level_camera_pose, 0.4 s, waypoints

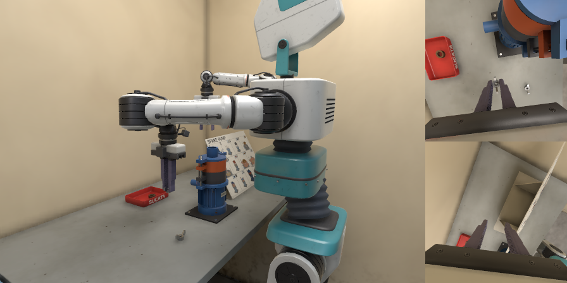R -29 154 1402, 0 100 0, 96 0 -28, 50. L -161 328 960, -1 100 1, 83 1 -56, 20. Base. Camera 457, 0 16 99, 100 -1 0
R493539600500600500596500472050 L460582490499600501583501444020 B500500500

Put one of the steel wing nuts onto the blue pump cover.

L470546497500600500592500461000
